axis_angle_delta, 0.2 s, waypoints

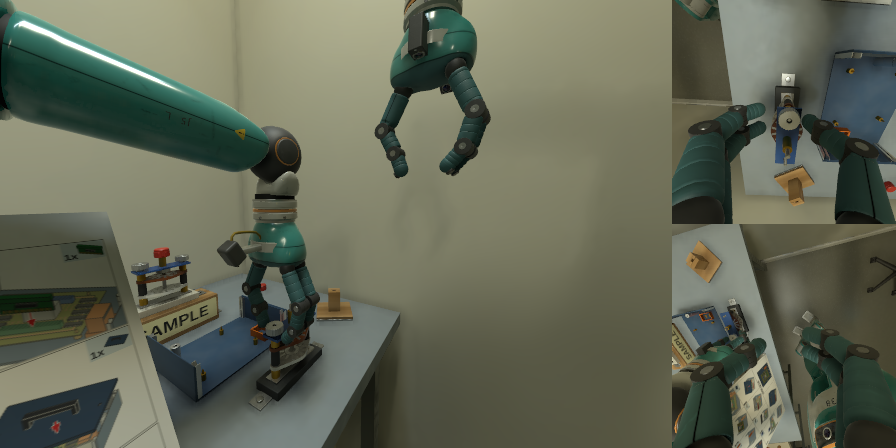R 423 -206 322, 0 1 -100, -83 -55 0, 39, tips 0 -29 146, 12 28 146, -12 28 147. L 512 -37 102, 0 1 -100, 73 68 0, 40, tips 0 29 145, 12 -28 146, -12 -28 147. Base. Camera 196 -27 277, 95 -29 -11, -29 -96 0

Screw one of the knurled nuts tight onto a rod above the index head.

right position: 0.0 0.0 0.0; thumb: 0.0 0.0 0.0; index: 0.0 0.0 0.0; middle: 0.0 -0.1 0.0
left position: 0.4 0.4 0.0; gripper: 3.9; thumb: 0.0 0.0 0.0; index: 0.0 0.0 0.0; middle: 0.0 0.0 0.0
base: 0.0 0.0 0.0
